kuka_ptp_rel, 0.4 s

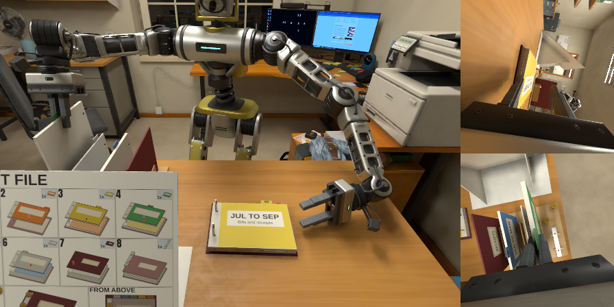R joints 90 40 -73 79 -100 86 18, 588 -217 1045, 33 12 -94, 34 -94 0, 8. L joints 46 58 -73 39 2 75 -33, 518 408 857, 57 -81 -15, 4 -15 99, 54. Torso joints 403. Base. Camera 995 362 1327, -80 -26 -55, -31 95 1

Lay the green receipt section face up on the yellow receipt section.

R: PTP_REL {A1 7.92, A2 -5.29, A3 -0.03, A4 0.26, A5 2.22, A6 4.86, A7 -2.46}
R: GRIP(0.0)
L: PTP_REL {A1 0.15, A2 0.93, A3 0.08, A4 1.38, A5 -0.05, A6 -0.53, A7 0.39}
L: GRIP(33.6)
